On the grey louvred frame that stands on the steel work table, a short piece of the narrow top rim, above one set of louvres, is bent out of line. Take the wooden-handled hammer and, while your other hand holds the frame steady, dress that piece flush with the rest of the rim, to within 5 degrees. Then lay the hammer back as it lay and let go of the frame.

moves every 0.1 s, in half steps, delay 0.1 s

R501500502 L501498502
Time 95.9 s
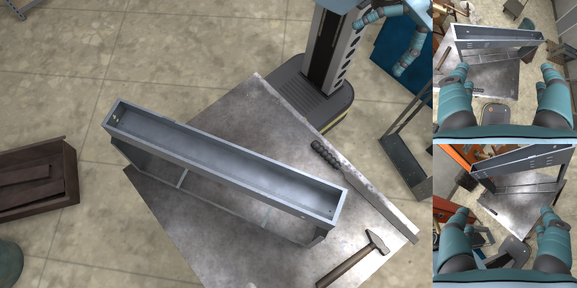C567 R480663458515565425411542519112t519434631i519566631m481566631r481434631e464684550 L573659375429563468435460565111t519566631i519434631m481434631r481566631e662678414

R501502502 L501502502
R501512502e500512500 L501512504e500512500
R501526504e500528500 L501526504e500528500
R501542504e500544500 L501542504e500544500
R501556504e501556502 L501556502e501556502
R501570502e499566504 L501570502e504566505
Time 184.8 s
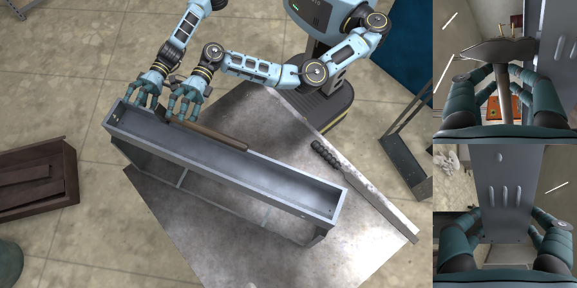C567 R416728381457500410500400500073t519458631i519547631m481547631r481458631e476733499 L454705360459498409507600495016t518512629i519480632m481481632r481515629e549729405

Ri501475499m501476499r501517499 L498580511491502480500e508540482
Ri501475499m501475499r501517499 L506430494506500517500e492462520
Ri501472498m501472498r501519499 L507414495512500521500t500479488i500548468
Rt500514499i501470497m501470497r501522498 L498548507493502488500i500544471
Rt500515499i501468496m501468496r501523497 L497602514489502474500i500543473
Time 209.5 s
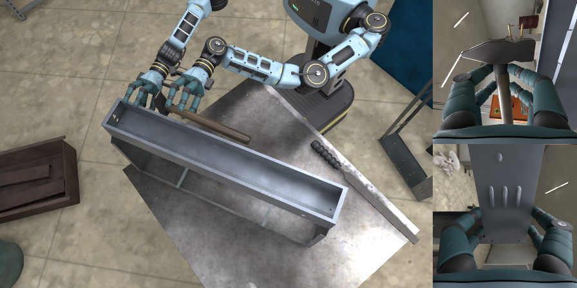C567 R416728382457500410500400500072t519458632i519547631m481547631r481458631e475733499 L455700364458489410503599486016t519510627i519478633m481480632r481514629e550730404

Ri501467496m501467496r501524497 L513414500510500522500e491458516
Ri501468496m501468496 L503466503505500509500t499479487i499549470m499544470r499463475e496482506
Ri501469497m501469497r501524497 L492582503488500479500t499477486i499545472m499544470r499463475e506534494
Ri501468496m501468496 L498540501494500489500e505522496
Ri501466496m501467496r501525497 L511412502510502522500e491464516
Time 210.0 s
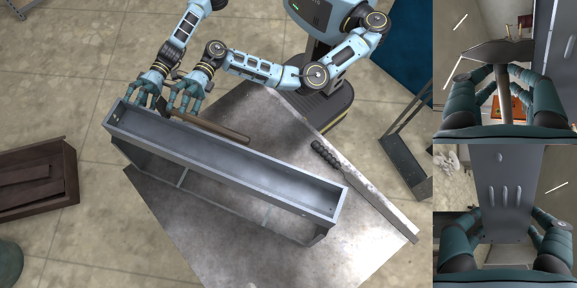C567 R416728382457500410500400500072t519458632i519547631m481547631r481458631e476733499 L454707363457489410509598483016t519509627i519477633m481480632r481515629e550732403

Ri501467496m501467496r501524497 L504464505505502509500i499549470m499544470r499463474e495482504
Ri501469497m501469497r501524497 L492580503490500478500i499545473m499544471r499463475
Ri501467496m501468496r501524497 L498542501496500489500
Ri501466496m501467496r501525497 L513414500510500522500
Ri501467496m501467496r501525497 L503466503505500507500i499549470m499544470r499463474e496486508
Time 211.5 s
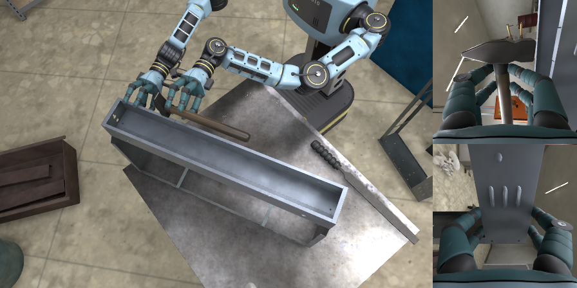C567 R416728381457500409500400500072t519458632i519547631m481547631r481458631e476733499 L455700364457489410509598484015t519510627i519478633m481480632r481514629e550731403

Li499545473m499544470r499463475
L504496499i499545473m499544470r499463475
L518490485494506502500i499545473m499544470r499463475
L535484466488512502500i499545473m499544470r499463475
L559478445479520501500i499545473m499544470r499463475
L580472427472526499500i499545473m499544470r499463475e614520404
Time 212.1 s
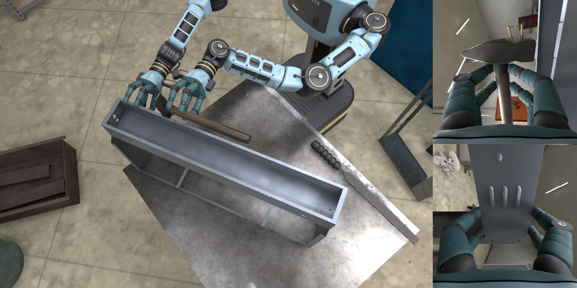C567 R416728381458500409500400500072t519458632i519547631m481547631r481458631e476733499 L456700362455487412509598481015t519510627i519478633m481480632r481514629e553732400

L601470415467530497500i499545473m499544470r499463475
L615468407464532496500i499545473m499544470r499463475
L626468408464534496500i498545473m499544470r499463475
L631468410466536493500i498545473m499544470r499463475
L635464415467536491500i498545473m499544470r499463475e680494463
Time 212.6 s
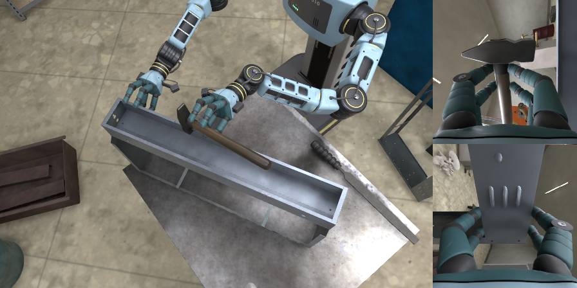C567 R416728381457500410500400500072t519458632i519547631m481547631r481458631e476733499 L473694347439472426506592461015t519510627i519478633m481480632r481514629e579736383

L638464418470536487500i498545473m499544470r499463475
L642464423476536485500i498545473m499544470r499463475
L640464428479534482500i498545473m499544470r499463475
L624468443483528483500i498545473m499544470r499463475
L603470456488522485500i498545473m499544470r498463475
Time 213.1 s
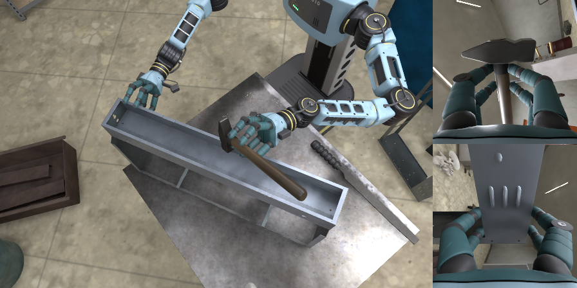C567 R416728381457500410500400500072t519458632i519547631m481547631r481458631e476733499 L498689331421467449502583444015t519510627i519478633m481480632r481514629e611733378

L584474468491516488500i498545473m498544470r498463475
L575476471494514489500i498545473m498544470r498463475
L575476471494512489500i498545473m498544470r498463475
L582476468495512487500i498545473m498544470r498463475
L592476465495512485500i498545473m498544470r498463475e542448529
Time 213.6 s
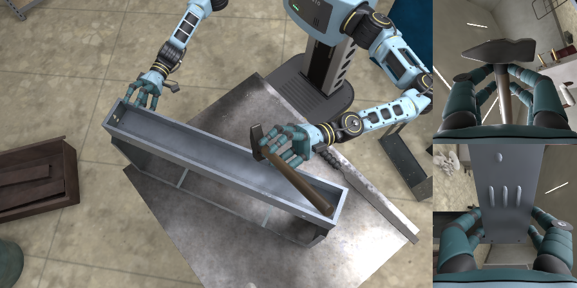C567 R416728381457500410500400500072t519458632i519547631m481547631r481458631e476733499 L514685325412472462502578438015t519510627i519478633m481480632r481514629e626723383

L602478463495512481500i498545473m498544470r498463475e537466525
L617480460495512474500i498545473m498544470r498463475e533486520
L632486459495512468500i498545473m498544470r498463475e526498512
L645494460497510463500i498545473m498544470r498463475e522508509
L650506463498508458500i498545473m498544470r498463475e515512505
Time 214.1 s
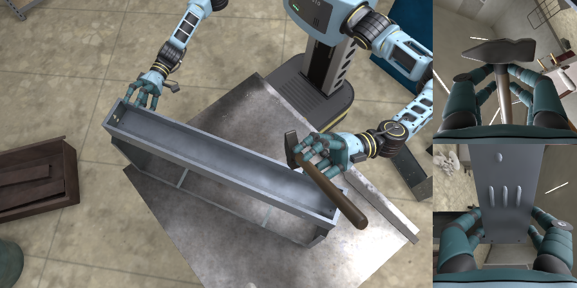C567 R416728381457500410500400500072t519458632i519547631m481547631r481458631e476733499 L533682318406481471505575434015t519510627i519478633m481480632r481514629e634716388

L652522469499506456500i498545473m498544470r498463475e509512501
L648540474500504453500i498545473m498544470r498463475e504508499
L639560480501504451500i498545473m498544470r498463475e499506498
L628578484503504450500i498545473m498544470r498463475e497504497
L612596487504504447500i498545473m498544470r498463475e494506496
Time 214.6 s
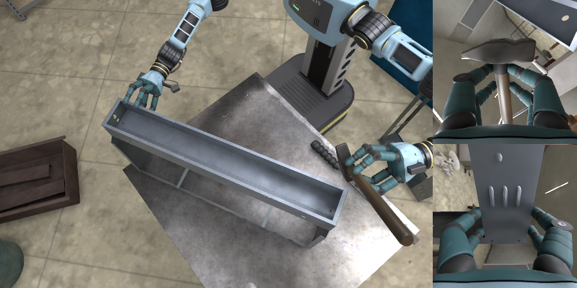C567 R416728381457500410500400500072t519458632i519547631m481547631r481458631e476733499 L562687311403509476523570432015t519510627i519478633m481480632r481514629e637719388

L596608489506506447500i498545473m498544470r498463475e488506496
L578620491506506445500i498545473m498544470r498463475
L564626494508506444500i498545473m498544470r498463475
L549632495508508444500i498545473m498544470r498463475
L539636497508508446500i498545473m498544470r498463475
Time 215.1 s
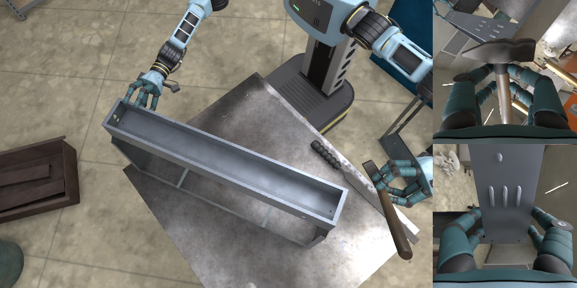C567 R416728381457500410500400500072t519458632i519547631m481547631r481458631e476733499 L580709309411542481543560433016t519510627i519478633m481480632r481514629e636721387

L530640495508508446500t500477486i498545473m498544470r498463475
L522644496508508446500i498545473m498544470r498463475
L516648498508510446500i498545473m498544470r498463475
L513650500509510448500i498545473m498544470r498463475
L510650503510510450500i498545473m498544470r498463475
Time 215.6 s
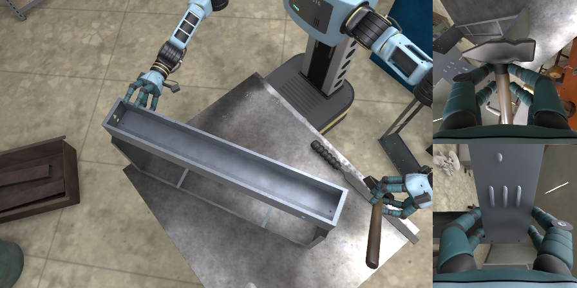C567 R416728381457500410500400500072t519458632i519547631m481547631r481458631e476733499 L587737307431571488559546433016t519510627i519478633m481480632r481514629e634723386

L508650505510510450500i498545473m498544470r498463475
L507650508510510450500i498545473m498544470r498463475
L506650511510510452500i498545473m498544470r498463475
L505650513508510452500i498545473m498544470r498463475
L505650513508512452500i498545473m498544470r498463475
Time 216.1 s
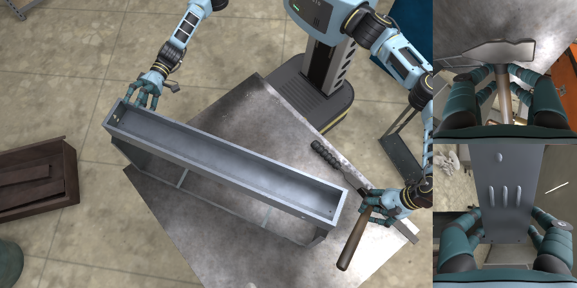C567 R416728381457500410500400500072t519458632i519547631m481547631r481458631e476733499 L589768307457590497566529431016t519510627i519478633m481480632r481514629e630726384

L504648516506512453500i498545473m498544470r498463475
L502642516505512456500i498545473m498544470r498463475
L500630517505510460500i498545473m498544470r498463475e447538483
L497614516503508467500i498545473m498544470r498463475
L498590513503506478500i498545473m498544470r498463475
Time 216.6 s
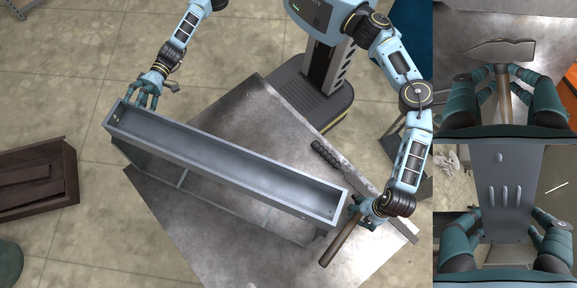C567 R416728381457500410500400500072t519458632i519547631m481547631r481458631e476733499 L590797309485599503567512427016t519510627i519478633m481480632r481514629e621730380

L500568511t500476486i498545473m498544470r498463475
L500548506i498545473m498544470r498463475
L499534504i498545473m498544470r498463475
L499524504i498545473m498544470r498463475
L501516504499500498500i498545473m498544470r498463475
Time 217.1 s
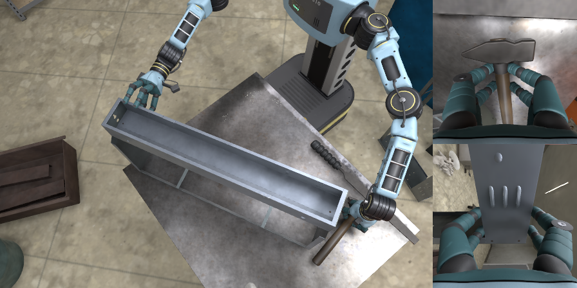C567 R416728381457500410500400500072t519458632i519547631m481547631r481458631e476733499 L590811311495600505566507425016t520510627i519478633m481480632r481514629e615736379

L499508504i498545473m498544470r498463475
Li498545473m498544470r498463475
L499502503i498545473m498543470r498463474
Li498544473m498543470r498462474
Li498544473m498543471r498462474
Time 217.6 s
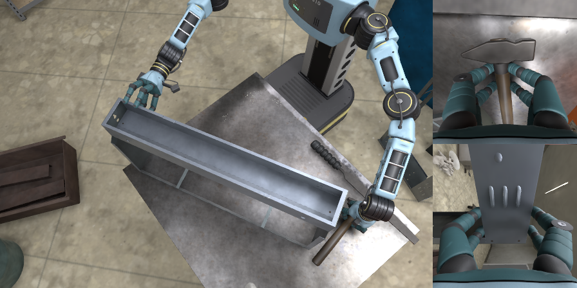C567 R416728381457500410500400500072t519458632i519547631m481547631r481458631e476733499 L590814311495600505566507425016t520510627i519478633m481481632r481515629e614737379

Li498544473m498543471r498462474
Li498544473m498543471r498462474
Li498544473m498543471r498462474
L499496503500500500500i498544474m498543471r498462474
Li498544474m498543471r498462474
Li498544474m498543471r498462474
Li498544474m498543471r498462474
L499496503500500500500t500475485i498544474m498543471r498462474
Li498544474m498543472r498462474
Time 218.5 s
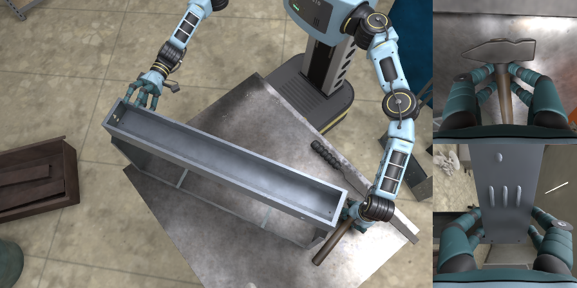C567 R416728381457500410500400500072t519458632i519547631m481547631r481458631e476733499 L590814311494600505566508425016t520510627i519478633m481481631r481515630e614737379

Li498544474m498543472r498462474
Li498544474m498543472r498462474
L499498504t500478487i498539479m498538477r498466479
Lt500490495i499518494m499518493r499485493
Lt500501500i500499500m500499500r500501500
Lt500503500i500497500m500497500r500503500
Lt500504500i500495500m500496500r500504500
L501498502t499512502i500492499m500492500r500510501
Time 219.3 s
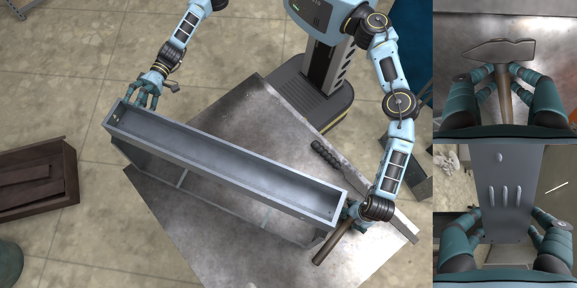C567 R416728381457500410500400500072t519458632i519547631m481547631r481458631e476733499 L590814311494600505566508425020t520513628i519476633m481479632r481517630e614737379

Lt499514503i500494498m500493499r500511501
Lt499511503i500498498m500495499r500508501
Li500501499m500499500
hold
Lt500501500
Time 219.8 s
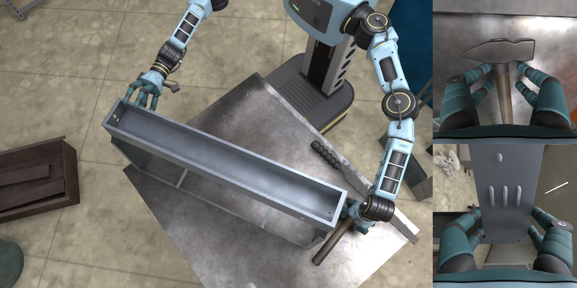C567 R416728381457500410500400500072t519458632i519547631m481547631r481458631e476733499 L590814311494600505566508425040t519527631i519471631m481472631r481528631e614737379

L498492505499500498500i500501500
L496486508497500497500
L496472512
L497460516
L500460517496492499500
L504470516492482501500
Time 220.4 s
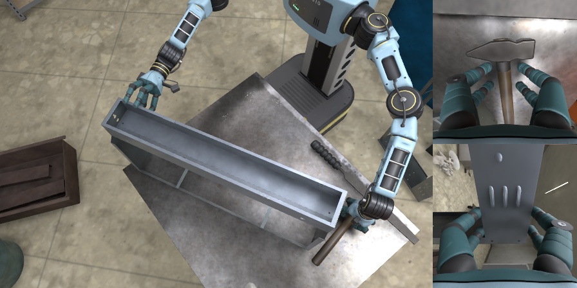C567 R416728381457500410500400500072t519458632i519547631m481547631r481458631e476733499 L589811312495600504566506425040t519528631i519472631m481472632r481528631e617735379

L507482512488470502500
L509488512484462502500
L509490512480456503500
L509490514478452504500
L507488514478452504500
